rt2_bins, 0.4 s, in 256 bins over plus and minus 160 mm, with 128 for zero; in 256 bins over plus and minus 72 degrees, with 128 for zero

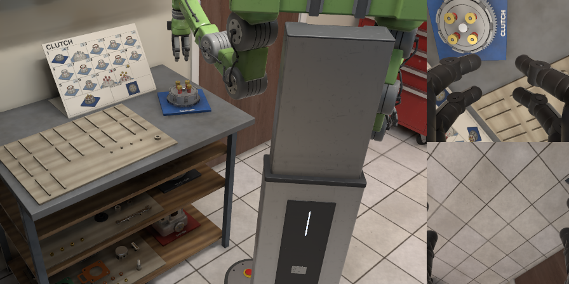R 349 -297 85, 0 0 -100, 0 100 0, 126, tips 18 -74 147, 18 74 147, -18 74 147, -18 -74 147. L 472 448 254, 0 0 -100, -97 -25 0, 31, tips 19 24 147, 18 -24 146, -18 -24 147, -18 24 147. Base. Camera -1206 246 976, 83 3 -55, 6 -100 3

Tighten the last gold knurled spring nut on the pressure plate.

1 128 128 128 128 128 128 0 128 128 128 128 128 128 128 128 128 128 128 128 128 128 128 128 128 128 190 128 128 128 128 128 128 128 128 128 128 128 128 128 128 128
